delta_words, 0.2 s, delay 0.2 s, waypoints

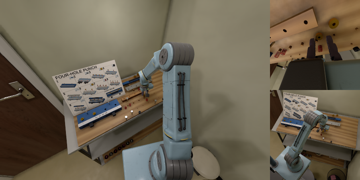R 70 595 547, 0 100 0, 92 0 40, 29. Head -12 45. Camera 642, 0 71 71, 100 0 0

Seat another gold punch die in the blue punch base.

R right 1 down 14 tipaway 0 open 1 E500500
